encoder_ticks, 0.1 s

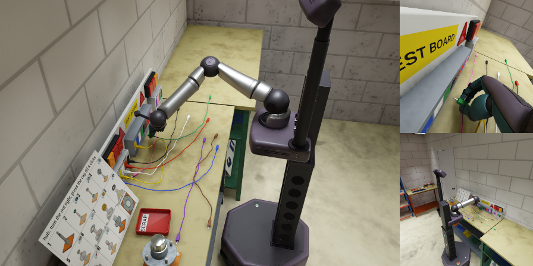R joints 16 76 59 79 76 -86 -24, 658 50 919, 31 2 -95, 7 -100 0, 9, tips 15 34 125, 24 58 125, 6 58 125, -10 43 57, -22 42 51. Torso joints 768. Base. Camera 72 1393 2070, 19 -76 -62, -97 -24 0
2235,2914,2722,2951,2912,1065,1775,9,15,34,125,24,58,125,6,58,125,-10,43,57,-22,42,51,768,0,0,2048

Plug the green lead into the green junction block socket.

2192,2935,2732,2809,2997,1010,1600,0,16,47,122,23,54,124,6,52,123,-10,43,56,-21,41,52,768,0,0,2048
